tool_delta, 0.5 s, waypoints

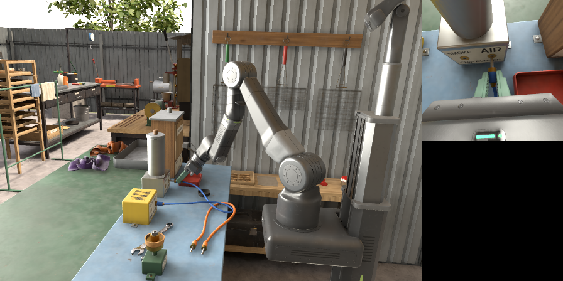R -128 563 1403, -64 77 5, 9 0 100, 15. Base. Camera 618, 1 26 97, 100 -3 0

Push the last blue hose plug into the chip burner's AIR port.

R506501506500500500485 B500500500
